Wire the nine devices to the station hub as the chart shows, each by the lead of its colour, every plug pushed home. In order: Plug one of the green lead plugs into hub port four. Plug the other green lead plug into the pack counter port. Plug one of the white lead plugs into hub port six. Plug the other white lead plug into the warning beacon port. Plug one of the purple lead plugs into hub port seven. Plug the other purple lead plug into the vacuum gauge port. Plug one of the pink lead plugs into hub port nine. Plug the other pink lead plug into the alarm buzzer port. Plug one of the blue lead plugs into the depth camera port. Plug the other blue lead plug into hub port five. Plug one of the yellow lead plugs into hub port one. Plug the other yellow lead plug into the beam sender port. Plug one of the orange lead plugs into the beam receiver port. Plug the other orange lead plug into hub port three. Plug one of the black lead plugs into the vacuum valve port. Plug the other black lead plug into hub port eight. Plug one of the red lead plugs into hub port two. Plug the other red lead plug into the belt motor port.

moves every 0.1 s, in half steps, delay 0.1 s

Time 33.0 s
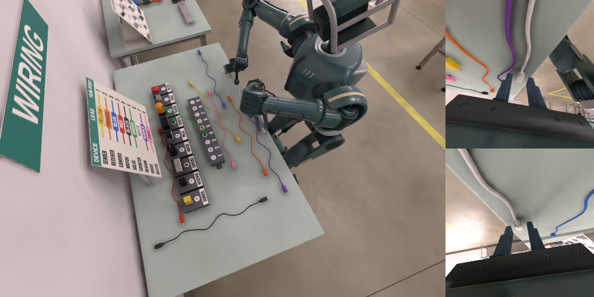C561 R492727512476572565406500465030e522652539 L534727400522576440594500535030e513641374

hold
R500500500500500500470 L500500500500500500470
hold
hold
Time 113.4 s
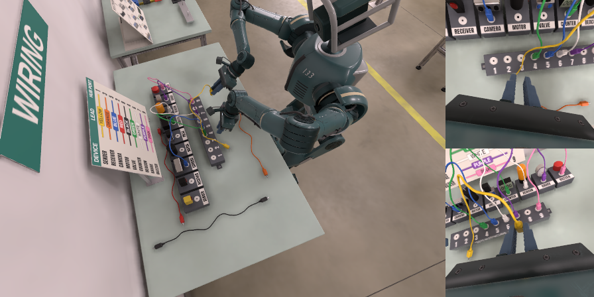C561 R470691434428568484479500598015e505643517 L481699380469595499498500600021e537617324

L514530491500506466504e480522507
L512530492500506466500e478524511
L512530492499508464505e475528513
L514530491499508464500
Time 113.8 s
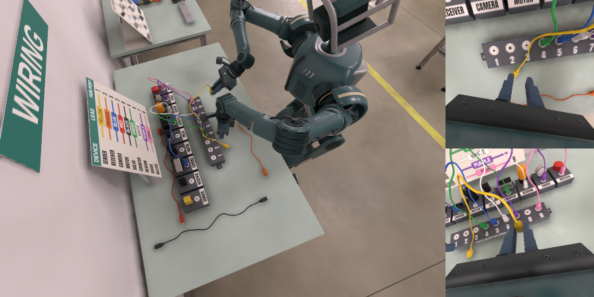C561 R470691434428568484479500598015e505643517 L484705378495600500504500600030e532622326

L514530491497506466505
L515530493497506469500
L512526492497508469500
L510522494498506473500
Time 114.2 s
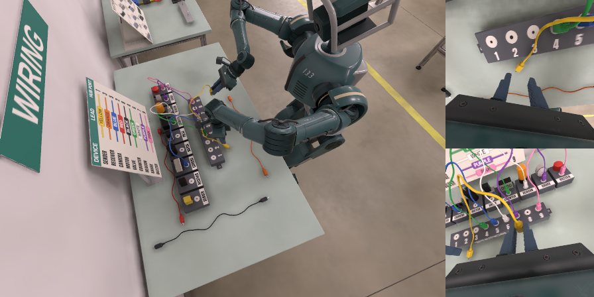C561 R470690434428568484479500598015e505643517 L487711377520598498509500600035e526630330

L507518496497504481500
L504510499498502491500
L502502499500500497503
L500500500500500500500
